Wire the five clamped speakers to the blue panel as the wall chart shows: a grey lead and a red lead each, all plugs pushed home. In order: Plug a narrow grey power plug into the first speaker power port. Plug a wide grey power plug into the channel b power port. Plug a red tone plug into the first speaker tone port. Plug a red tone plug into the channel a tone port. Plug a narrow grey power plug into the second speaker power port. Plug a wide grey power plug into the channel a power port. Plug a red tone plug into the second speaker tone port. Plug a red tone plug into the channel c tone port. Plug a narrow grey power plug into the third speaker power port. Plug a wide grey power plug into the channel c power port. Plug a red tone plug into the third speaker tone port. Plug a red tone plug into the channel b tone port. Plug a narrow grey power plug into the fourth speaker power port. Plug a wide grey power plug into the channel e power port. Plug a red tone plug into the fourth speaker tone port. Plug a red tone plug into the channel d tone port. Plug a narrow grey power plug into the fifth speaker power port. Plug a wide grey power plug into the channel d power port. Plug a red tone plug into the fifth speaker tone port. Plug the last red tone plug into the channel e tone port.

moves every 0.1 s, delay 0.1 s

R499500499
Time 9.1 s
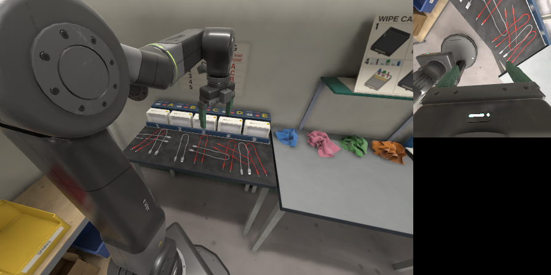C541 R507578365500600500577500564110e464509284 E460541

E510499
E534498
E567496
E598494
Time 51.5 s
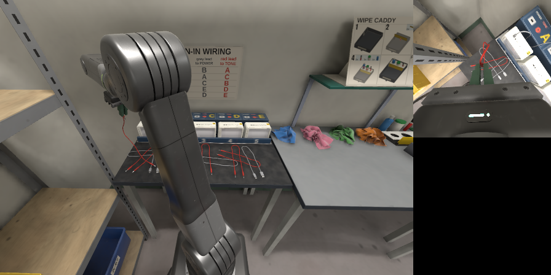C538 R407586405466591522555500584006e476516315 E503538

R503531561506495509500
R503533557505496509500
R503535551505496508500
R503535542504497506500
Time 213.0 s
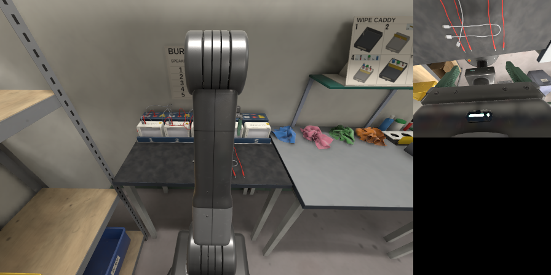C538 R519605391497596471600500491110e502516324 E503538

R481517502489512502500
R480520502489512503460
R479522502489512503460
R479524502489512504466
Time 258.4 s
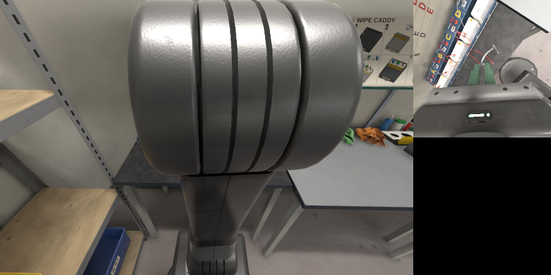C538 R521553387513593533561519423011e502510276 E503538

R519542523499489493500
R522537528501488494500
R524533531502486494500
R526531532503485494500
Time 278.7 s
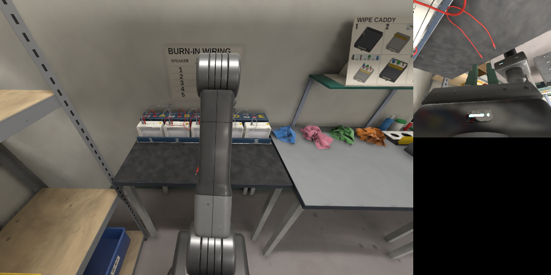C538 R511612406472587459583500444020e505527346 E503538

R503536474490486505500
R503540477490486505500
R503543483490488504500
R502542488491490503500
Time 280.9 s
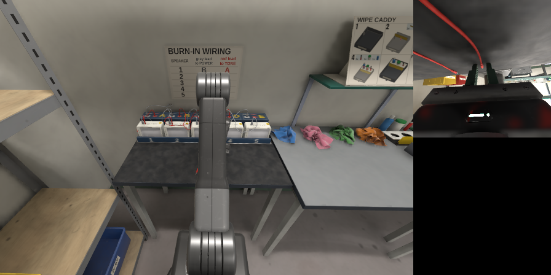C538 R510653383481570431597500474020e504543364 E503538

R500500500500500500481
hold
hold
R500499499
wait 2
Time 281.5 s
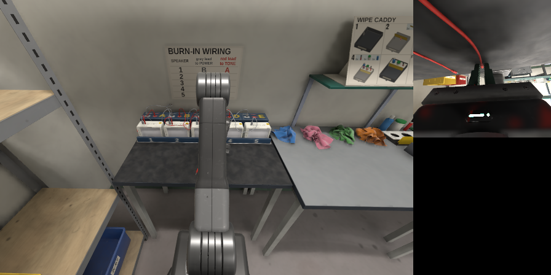C538 R510653383481570431597500474006e504543364 E503538

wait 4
R499500500
hold
hold
hold
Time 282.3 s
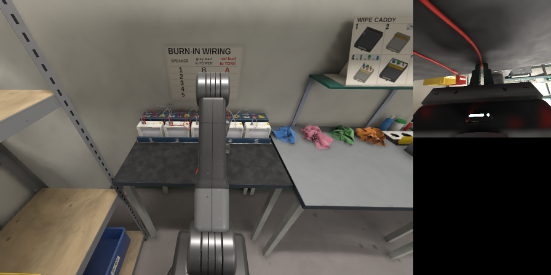C538 R510653383481570431597500474006e503543364 E503538

R505486497502497499500
R512471496505495499500
R518460494509493499500
R524456492510491498500
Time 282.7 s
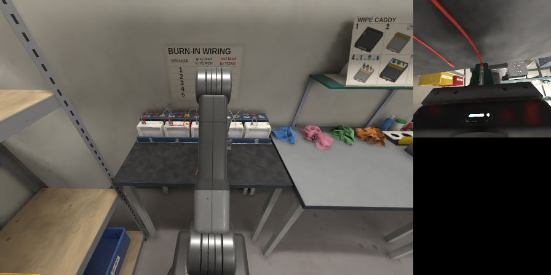C538 R514645382485574434598500479006e504538359 E503538

R527455491512489498500
R530457491513488498500
R531459491513488499500
R531461492513488499500
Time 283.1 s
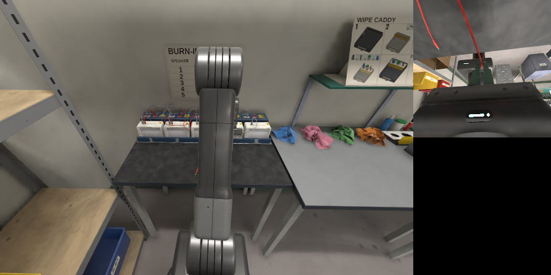C538 R526626379497585448600500495006e505524340 E503538

R531463491514488500500
R531464491514487501500
R532465490514487501500
R532466491514488502500
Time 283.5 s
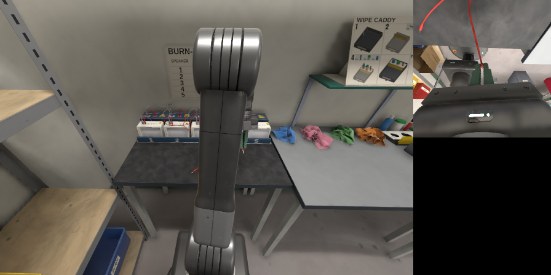C538 R540609376504594467599501515006e507515320 E503538

R531467492514488503500
R531467492513488503500
R531466491513488504500
R530469494513488505500
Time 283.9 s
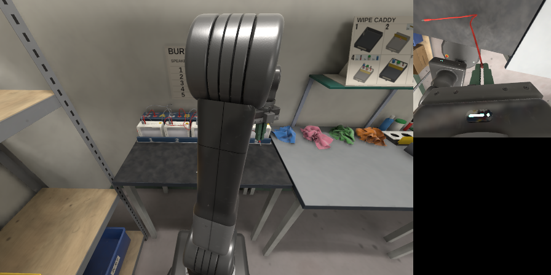C538 R554595372504599489595500533006e507511304 E503538

R528473499513488505500
R525479504512488506500
R520490516512487507500
R514500528512487507500
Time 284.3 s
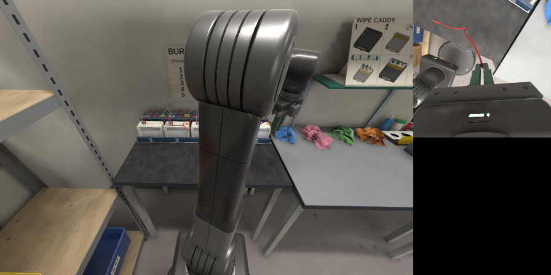C538 R566584373495600508587501550006e508510299 E503538

R508509539512488507500
R503514546511488508500
R502516551511488509500
R501516553511488510500
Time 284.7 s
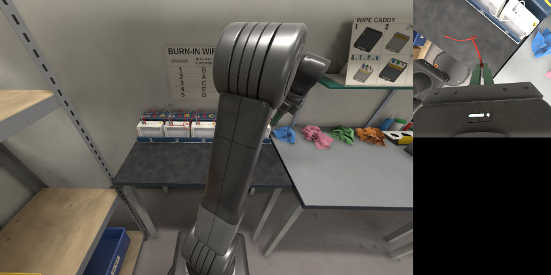C538 R569589391480596522575500566006e516513309 E503538

R500516552510489510500
R499517551510489510500
R499517551510488511500
R499518550509489511500
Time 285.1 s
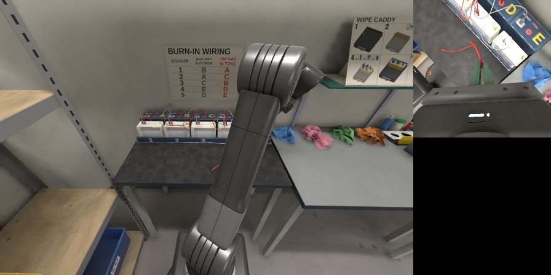C538 R570596414461587531562500578006e528521327 E503538

R499522549507490511500
R499524546506490510500
R499527539506492509500
R498528530505494507500
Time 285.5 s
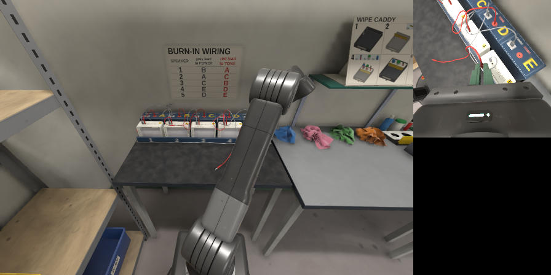C538 R570606435444577531549500587006e541537346 E503538

R498526519503496504500
R498522510501498502500
R499512504
hold
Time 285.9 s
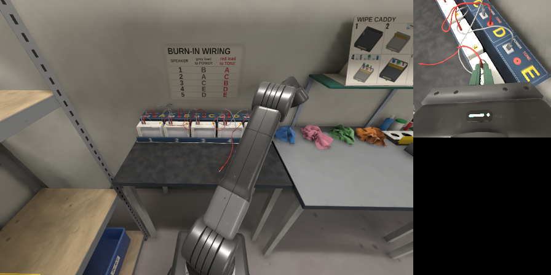C538 R570617442438572531544500590006e547548355 E503538

hold
hold
hold
hold
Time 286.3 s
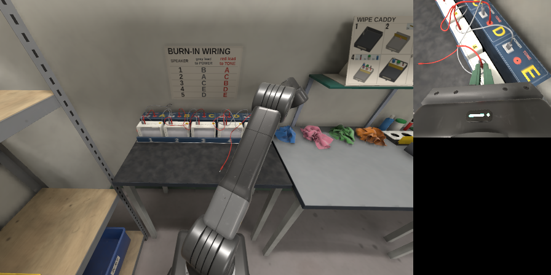C538 R570617442438572531544500590006e547549356 E503538

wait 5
R498499499
hold
hold
hold
hold
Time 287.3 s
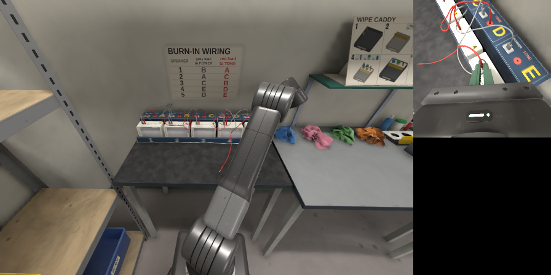C538 R570617442438572531544500590006e547549356 E503538

hold
hold
R499501499
R499504499501500500500
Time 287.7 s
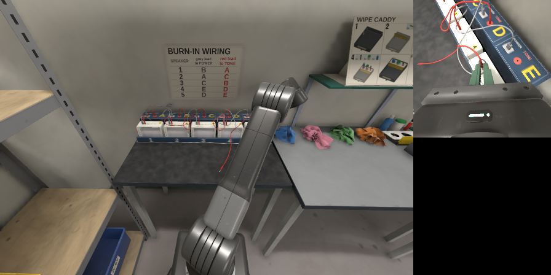C538 R570617442438572531544500590006e547549356 E503538

R499506499
R499505499
R499505499
R499506499
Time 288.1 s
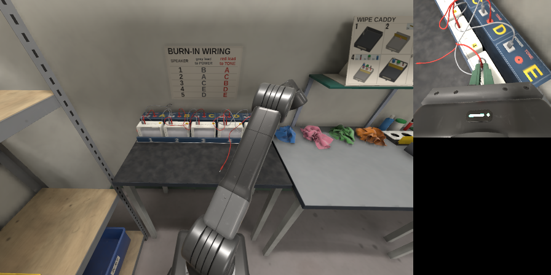C538 R570620442438572531544499590006e547549356 E503538

R499507499
R499508499
R499508499
R499510499
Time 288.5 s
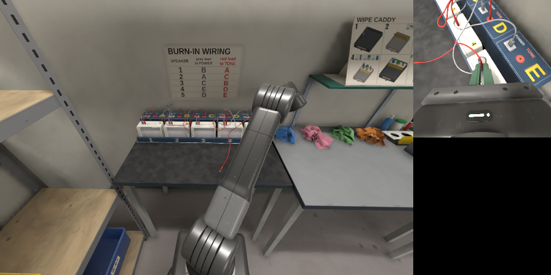C538 R570622443437571532544499590006e548550357 E503538

hold
R499506499
hold
hold
hold
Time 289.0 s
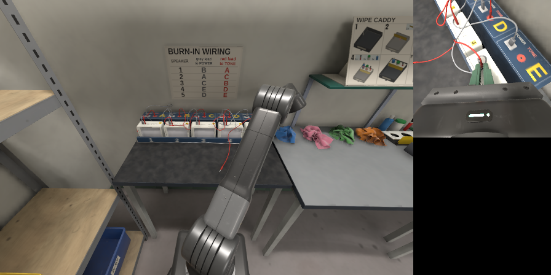C538 R570623443437571532544499590006e548550357 E503538

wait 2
R499503499
R499501499499500499514
R499500499499500499513
hold
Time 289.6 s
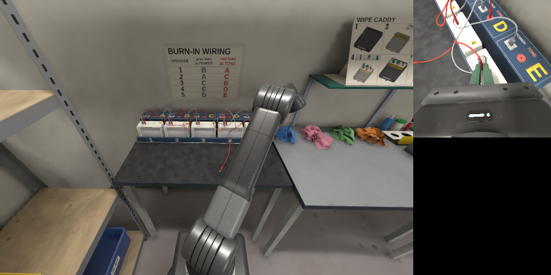C538 R570623443437571532544499590006e548550357 E503538

hold
R500497497
R505488492499502498500
R510479487498504496500
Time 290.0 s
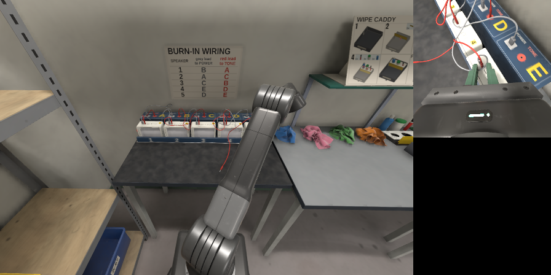C538 R570623442437572531544500590019e548550357 E503538

R506475483496508493500
R499478480494511490500
R492482480493512489500
R490486482492513489500
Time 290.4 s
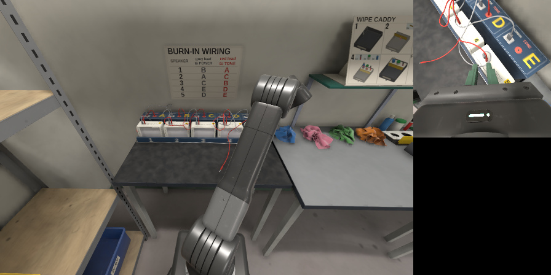C538 R572614435449579533554500584019e542540349 E503538

R488489483492513490500
R486491484492513490500
R484493484490513490500
R483494484490513491500
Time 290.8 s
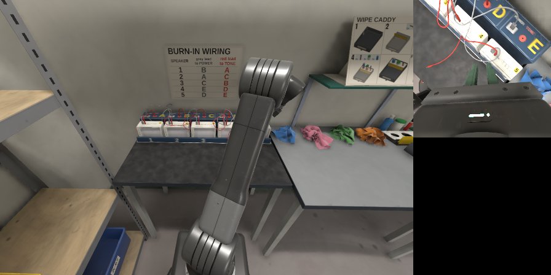C538 R568609428468589531570500572019e531528340 E503538

R483495484490513491500
R482496484489513492500
R481498484489513493500
R481499484489513493500
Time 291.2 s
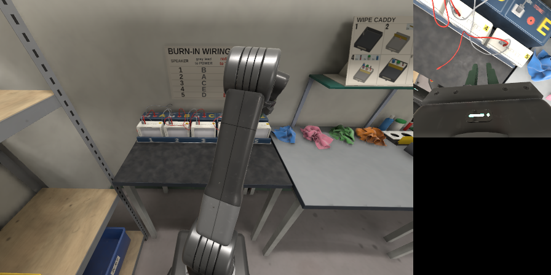C538 R560607422486597521583500556019e521523334 E503538

R481499484488513493500
R481499484488512494500
R481501484488512495500
R480502484487513496500
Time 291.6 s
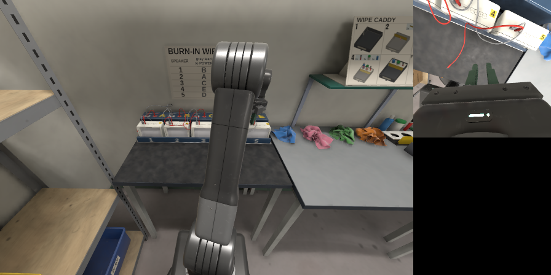C538 R552607415498600505592499539019e514521332 E503538

R480503484487513497500
R481505485487513497500
R481506485487513497500
R480507485487513498500
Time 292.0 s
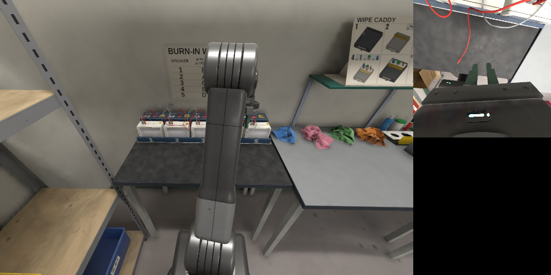C538 R544609409503599486598500520019e510521335 E503538

R481509484487513499500
R481511485487513500500
R482513486487513501500
R482515487487513501500
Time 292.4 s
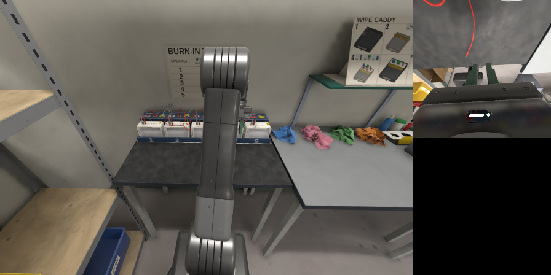C538 R535613402500594466600500500019e508524340 E503538

R483519487486513502500
R484522487486513503500
R486526489487513503500
R487529490488513503500
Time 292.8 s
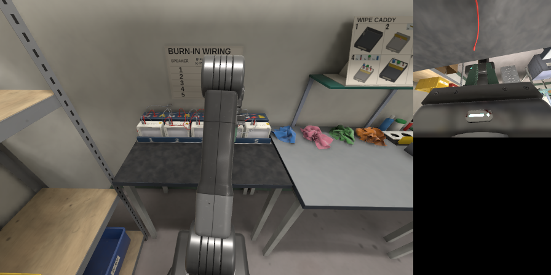C538 R528621397489585448598500480019e509529348 E503538

R489534492489513504500
R492537494489512504500
R496535496491509504500
R498528498494506503500
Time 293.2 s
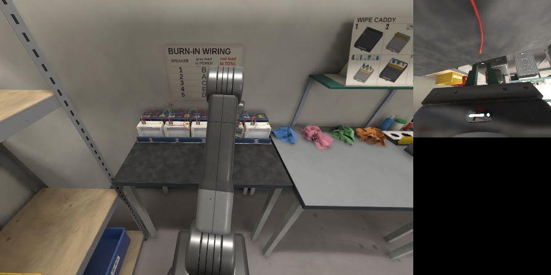C538 R523636394474574437592500461019e512539360 E503538

R499515499498504501500
R499505499
R499500499500500500500
hold
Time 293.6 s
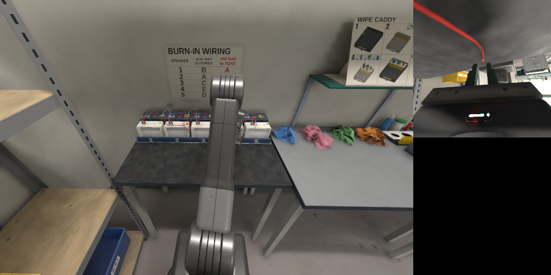C538 R523644393468570436590500456019e514544364 E503538

hold
R500499499
hold
R500499499
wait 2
R495504489502501500500
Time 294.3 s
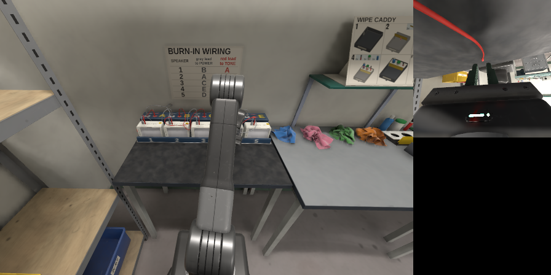C538 R523644393468569435590500456019e514544365 E503538

R491509479503503499500
R490511478503503498500
R492512482503502499500
R495511488502501499500
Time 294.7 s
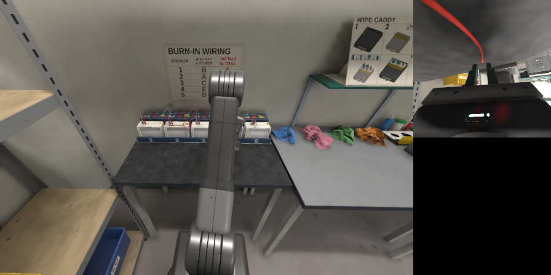C538 R519648386467572439588500453019e513541361 E503538

R498509493501501499500
R499505497
hold
hold
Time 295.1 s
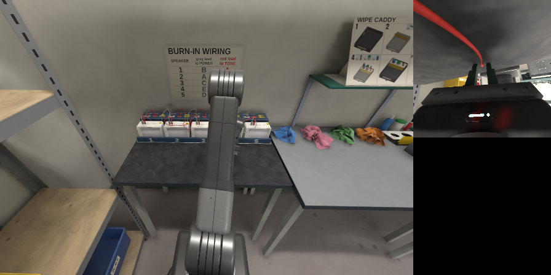C538 R518652383467573440588500452019e513540361 E503538

R499500499500500500481
hold
hold
R500499499
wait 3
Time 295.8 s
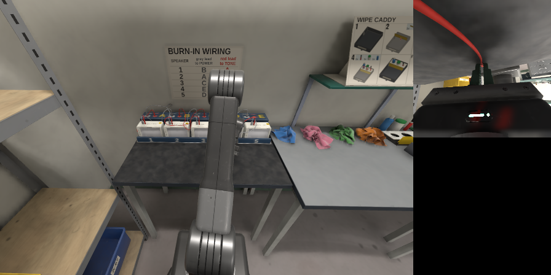C538 R518652383467573440588500452006e513540361 E503538

hold
R502485502502499499500
R504470506505498498500
R508460511508497496500
R512457517510496495500
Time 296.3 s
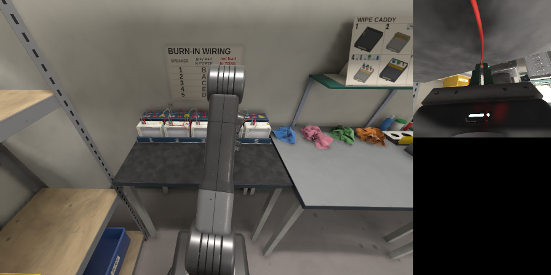C538 R520643385470577443589500454006e512536357 E503538

R517457523512496494500
R520460527514495493500
R521465530516494493500
R521469531516494493500
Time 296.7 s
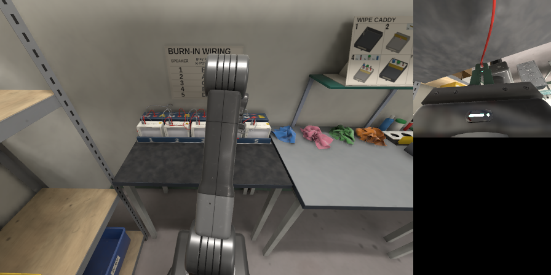C538 R527625396482589458592500460006e510528346 E503538

R523473532516494494500
R523476533517494494500
R523478533517494494500
R524480533517494494500
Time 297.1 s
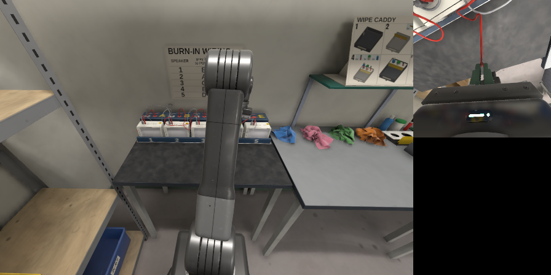C538 R538614411493598480595500469006e511525341 E503538

R525483535517494495500
R525486536518494496500
R525488536518494496500
R526489536518494496500
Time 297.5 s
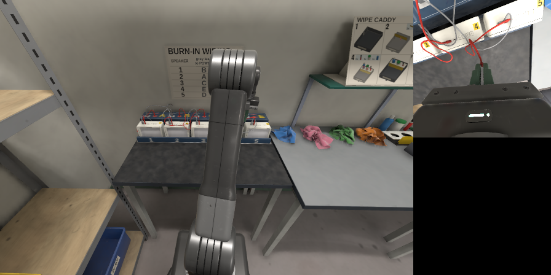C538 R549607427501600505597500478006e513525341 E503538

R526492537518495496500
R526495538518495497500
R526498539518494498500
R527501539518494498500
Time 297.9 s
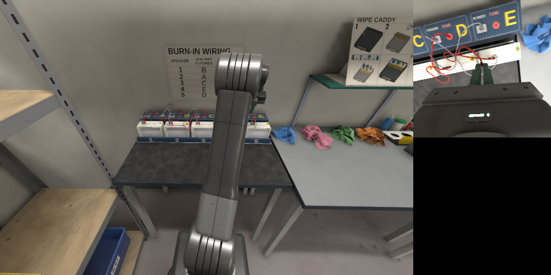C538 R560604444504595531599500486006e517527343 E503538

R527507539518494498500
R527512539518495498500
R523520533515496499500
R517526525512496500500
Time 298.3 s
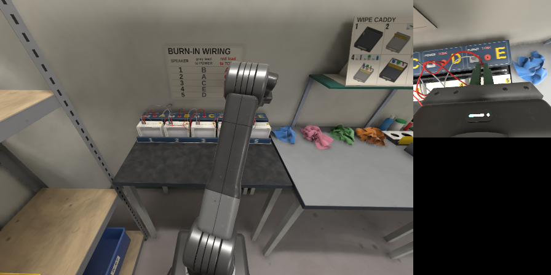C538 R573608461503584555600500494006e524533350 E503538

R509527515508498500500
R504523506504499500500
R500514501
hold
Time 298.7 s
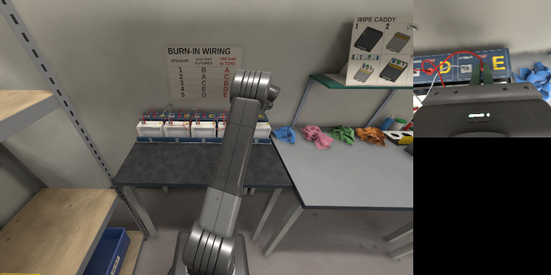C538 R577618467502578563600500498006e529539355 E503538

hold
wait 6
R499502499501500500500
R499504499
R499505500
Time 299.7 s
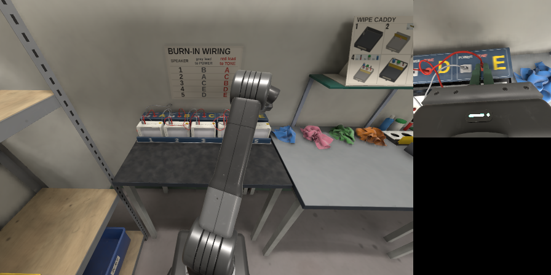C538 R576619467501578563600500498006e529540356 E503538

R499505500
R499506499
R499506499
R499507499500500500500
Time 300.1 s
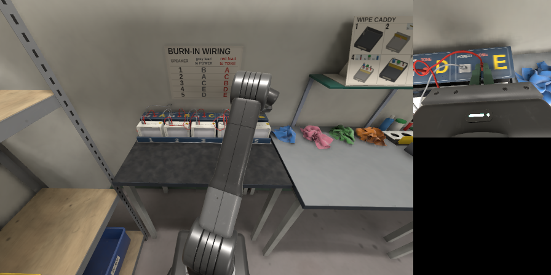C538 R576622467501577563600500498006e529540357 E503538

R499509499
R499509499
R499511499
hold
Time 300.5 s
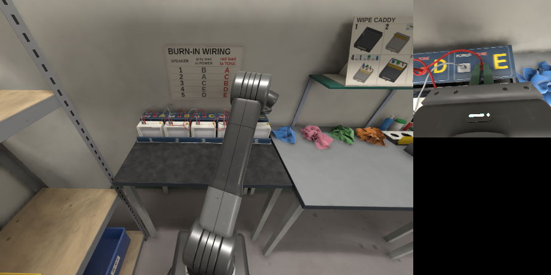C538 R577623467502577564600500498006e530541357 E503538

hold
R499506499
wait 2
R499503499
R499501499498500500514
R499501499499500500512
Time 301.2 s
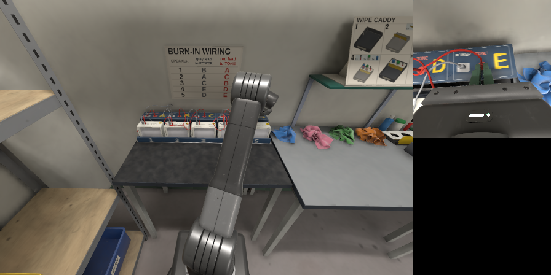C538 R577624467502577564600500498006e530541357 E503538

hold
hold
hold
hold
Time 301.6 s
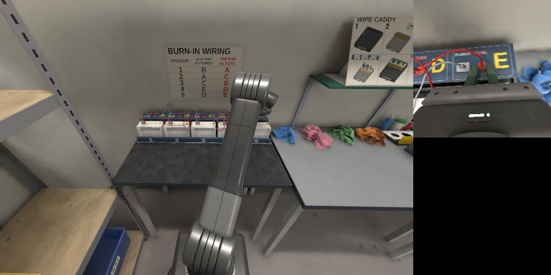C538 R576625467502577564600500498019e530541357 E503538

R499496497
R499487490499500500500
R499476481498500500500
R499466472496500500500
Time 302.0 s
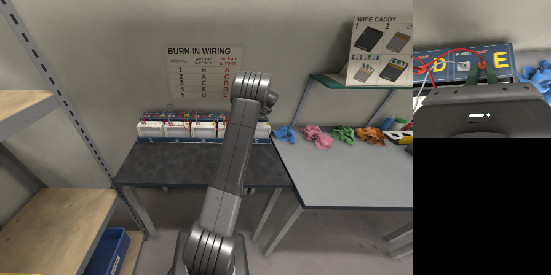C538 R576623465502578563600500498018e529540355 E503538

R499460467494500500500
R499458464492500500500
R499460462491500500500
R498464458494500500500
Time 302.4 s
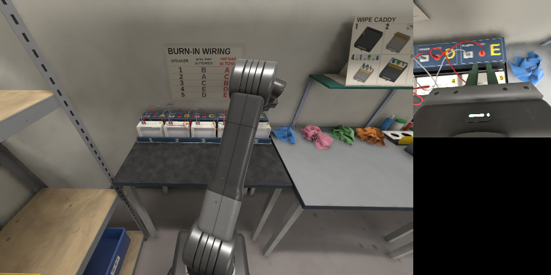C538 R576607452501582557600500498018e526530344 E503538

R498470454
R498480450502500500500
R498490451504500500500
R499497457505500500500
